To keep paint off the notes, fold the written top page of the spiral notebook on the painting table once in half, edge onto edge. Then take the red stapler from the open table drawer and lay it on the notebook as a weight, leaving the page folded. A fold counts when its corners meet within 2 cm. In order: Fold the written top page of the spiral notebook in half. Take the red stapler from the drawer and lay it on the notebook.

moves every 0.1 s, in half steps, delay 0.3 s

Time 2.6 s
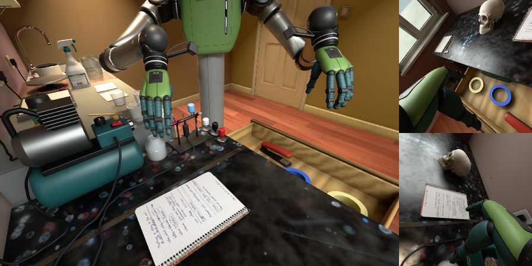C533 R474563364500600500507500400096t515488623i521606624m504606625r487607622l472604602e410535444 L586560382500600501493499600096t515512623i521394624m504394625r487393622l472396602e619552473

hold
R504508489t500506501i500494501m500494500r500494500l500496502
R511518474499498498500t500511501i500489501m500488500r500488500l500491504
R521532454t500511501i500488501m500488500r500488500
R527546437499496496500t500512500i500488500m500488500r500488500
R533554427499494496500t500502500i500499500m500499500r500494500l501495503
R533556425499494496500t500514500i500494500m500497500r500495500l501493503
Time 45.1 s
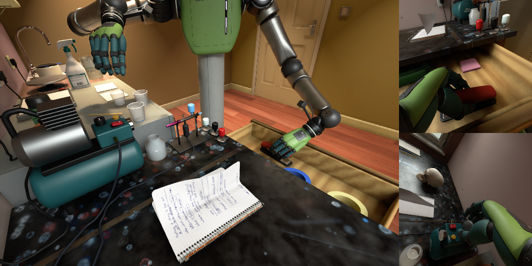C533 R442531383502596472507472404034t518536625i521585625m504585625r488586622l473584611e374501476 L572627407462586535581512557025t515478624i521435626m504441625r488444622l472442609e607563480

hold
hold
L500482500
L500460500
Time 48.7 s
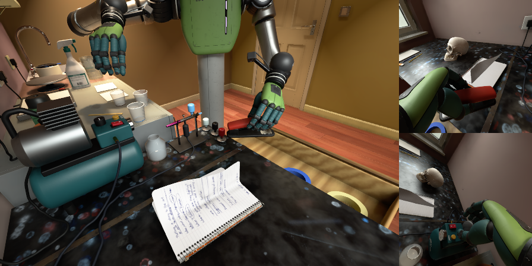C533 R442531383502596472507472404034t518536625i521585625m504585625r488586622l473584611e374502476 L532576373450586486497515599024t515478624i521436626m504442625r488444622l473441609e585570477

L445504461498468501500e456486458
L441506459499470498500e455478451
L434506452500472500500m500503498l499499500e457466437
L430504448500476500500e458456429
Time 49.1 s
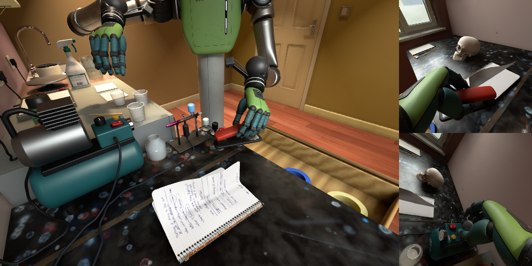C533 R442531383502596472507472404034t518536625i521585625m504585625r488586622l473584611e374502476 L519578363456585471469515594024t515478624i521436626m504442625r488444622l473441609e576568469

L432504443500480500500e454450429
L439504443498484501500e455442431
L464502439498488501500e473438435
L493500438500492500500e490438440
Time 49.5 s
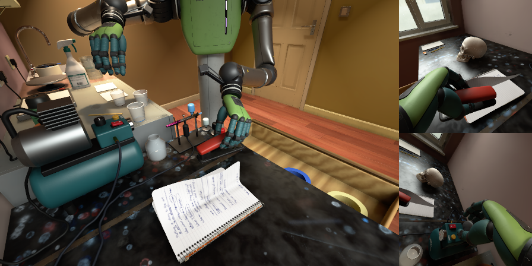C533 R442531383502596472507472404034t518536625i521585625m504585625r488586622l473584611e374502476 L505579352463585464452516586024t515478624i520436626m504441625r488444622l473440609e566559455

L517500440e506442448
L527500447501498502500e515448456
L531506449e514450462
L531514451e507452467
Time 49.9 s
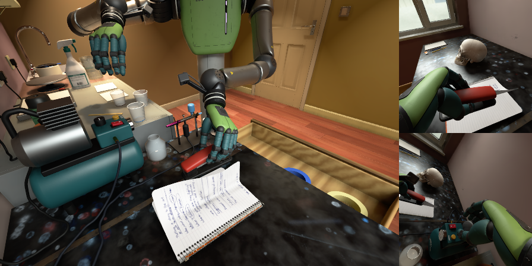C533 R442531383502596472507472404034t518536625i521585625m504585625r488586622l473584611e374502476 L501580340465585461447517583024t515478624i520436626m504441625r488444622l472440609e563546441

L526524458e496462475
L523530465e484468482
L515532474e479476488
L513530480e478482491
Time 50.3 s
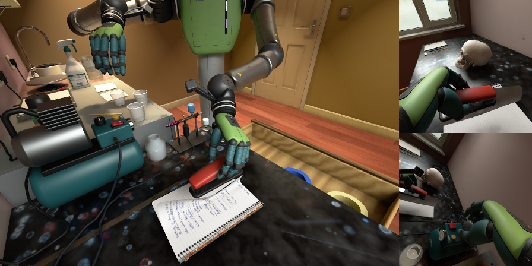C533 R442531383502596472507472404034t518536625i521585625m504585625r488586622l473584611e374502476 L507582329465585461446516583024t515478624i520436626m504441625r488444622l472440609e564536434

L507518490e485490496
Le496498498
Lm500502499
hold
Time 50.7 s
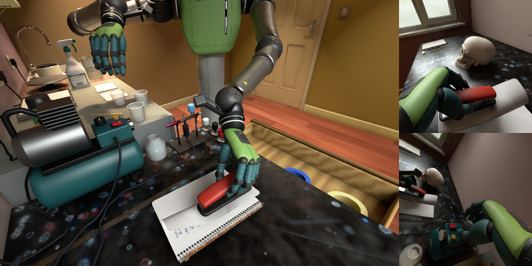C533 R442531383502596472507472404034t518536625i521585625m504585625r488586622l473584611e374502476 L511589323465585461446516583024t515478624i520436626m504441625r488444622l472440609e559532432

L500502500
L502510499
L503520498
L504522499e486494498
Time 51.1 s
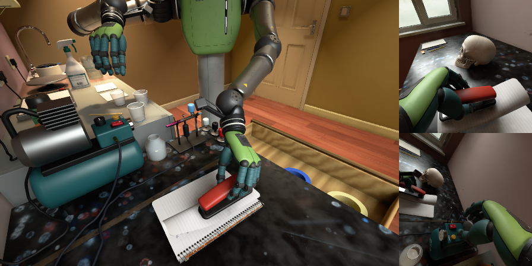C533 R442531383502596472507472404034t518536625i521585625m504585625r488586622l473584611e374502476 L511590323465585461446516583024t515478624i520435626m504441625r488444622l472440609e559532432

L503518500e490492497
L503512500e490494500
L500510500e488496501
L500508500e490496500
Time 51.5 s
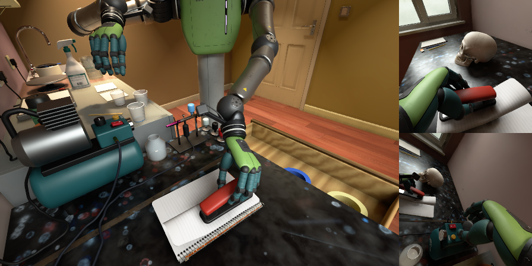C533 R442531383502596472507472404034t518536625i521585625m504585625r488586622l473584611e374501476 L511594323465585461446516583024t515478624i520435626m504441625r488444622l472440609e556531432

L500506500e492496499
Le494498499
hold
hold
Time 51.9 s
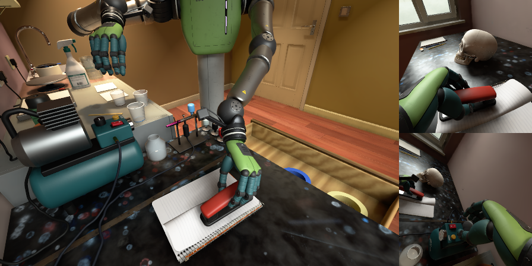C533 R442531383502596472507472404034t518536625i521585625m504585625r488586622l473584611e374501476 L511596323465585461446516583024t515477624i520435626m504441625r488444622l472440609e554530432

hold
L502504499
L502508499
hold
L501502502
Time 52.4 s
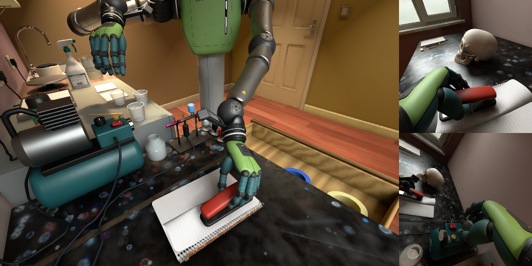C533 R442531383502596472507472404034t518536625i521585625m504585625r488586622l473584611e374501476 L512596323465585461446516583024t515477624i520436626m504441625r488444622l472440609e553530432

hold
hold
L500502500t501485497i500513496m500502500r500502499
Lt500495499i500505499m500501500r500501500
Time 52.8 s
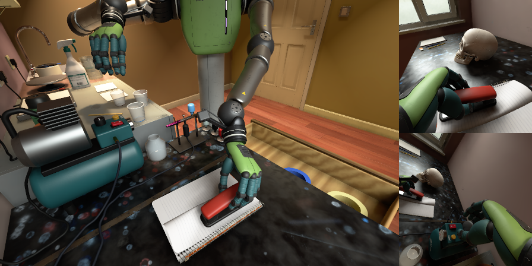C533 R442531383502596472507472404034t518536625i521585625m504585625r488586622l473584611e374501476 L512597323465585461446516583023t514476624i521436626m504441625r488444622l472440609e553530433

L500502500500500500500t500501500i500499500m500499500r500499500
Lt500501500m500498500r500498500l500498500
Lt500501500i500498500m500497500r500498500l500497500
Lt500502500i500498500m500497500r500497500l500497500
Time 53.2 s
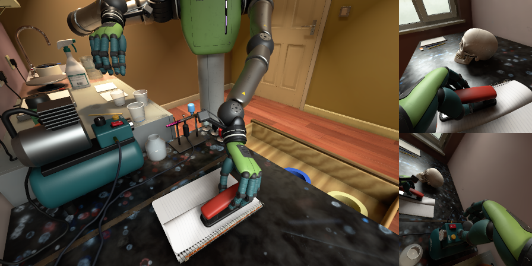C533 R442531383502596472507472404034t518536625i521585625m504585625r488586622l473584611e374501476 L512597322465585461446516583025t514478624i521435626m504441625r488444622l472440609e553530433

L500500500t500505500i500493500m500493500r500493500l500493500
Lt501509500i500489499m500485500r500485500l500487501
Lt501513500i500485499m500484500r500480500l498480501
Lt500513500i500486500m500482500r500484501l500481500
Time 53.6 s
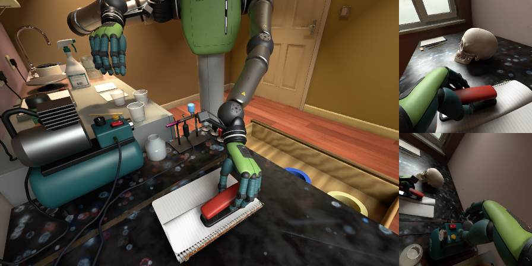C533 R442531383502596472507472404034t518536625i521585625m504585625r488586622l473584611e374502476 L512597323465585461446516583032t514481624i521431626m504437625r488440622l472435609e552530433

Lt500507500i500491500r500486500
Lt500501500l501495499
Lr500495499
hold
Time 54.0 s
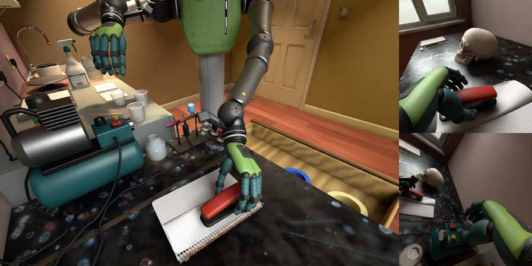C533 R442531383502596472507472404034t518536625i521585625m504585625r488586622l473584611e374502476 L512597323465585461446516583065t515495624i521414626m504416625r487418622l472412609e552530433

hold
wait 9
L500480500
L501456502
L506430505
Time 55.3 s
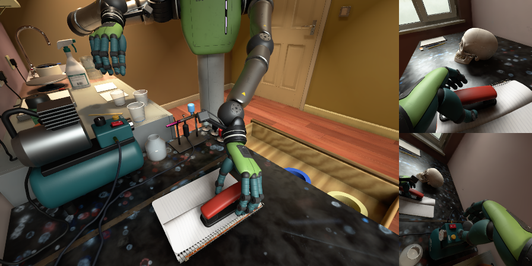C533 R442531383502596472507472404034t518536625i521585625m504585625r488586622l473584611e374501476 L512597323465585461446516583065t515493624i521413625m504414625r487413621l472411609e553530433

L508418514e582480486
L517420530
L527430549
L537442562
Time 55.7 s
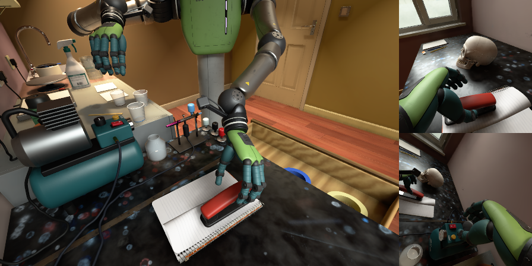C533 R442531383502596472507472404034t518536625i521585625m504585625r488586622l473584611e374501476 L513582325465585460446517583065t515493624i521413625m504414625r487413621l472411609e567528430

L539448568e598494516
L539454568e586490518
L537458565e574492519
L529468551e555494516
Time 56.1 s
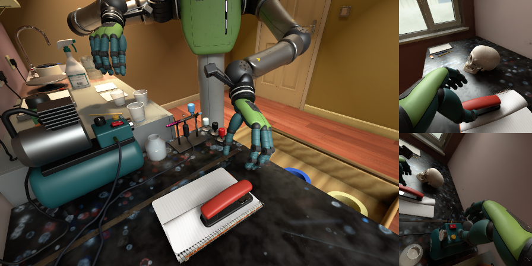C533 R442531383502596472507472404034t518536625i521585625m504585625r488586622l473584611e374501476 L520570336465585460446517582065t515493624i521413625m504414625r487413621l472411609e588527432

L519478536
L510488520
hold
hold
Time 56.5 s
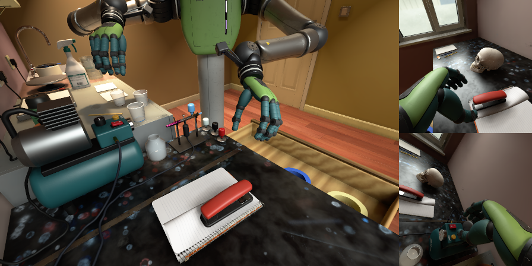C533 R442531383502596472507472404034t518536625i521585625m504585625r488586622l473584611e374501476 L526563348465585460446517583065t515493624i521413625m504414625r487413621l472411609e601525436

hold
hold
hold
hold
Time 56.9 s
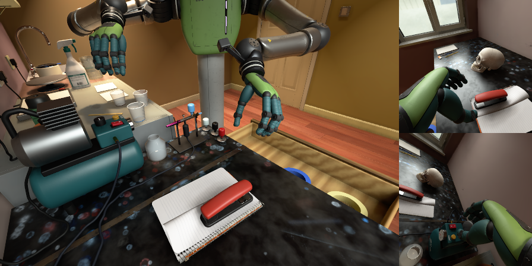C533 R442531383502596472507472404034t518536625i521585625m504585625r488586622l473584611e374501476 L526562349465585461446516583065t515493624i521413625m504414625r487413621l472411609e602525436

hold
hold
hold
hold
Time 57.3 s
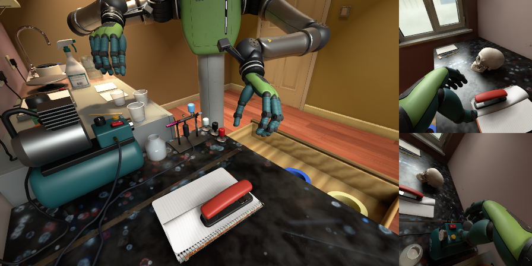C533 R442531383502596472507472404034t518536625i521585625m504585625r488586622l473584611e374501476 L526562349465585461446516583065t515493624i521413625m504414625r487413621l472411609e601525436

hold
hold
hold
hold
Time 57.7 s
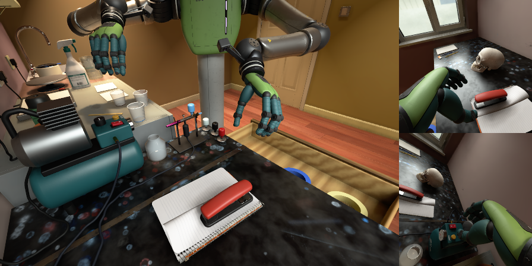C533 R442531383502596472507472404034t518536625i521585625m504585625r488586622l473584611e374501476 L526562349465585461446516583065t515493624i521413625m504414625r487413621l472411609e601525436

done
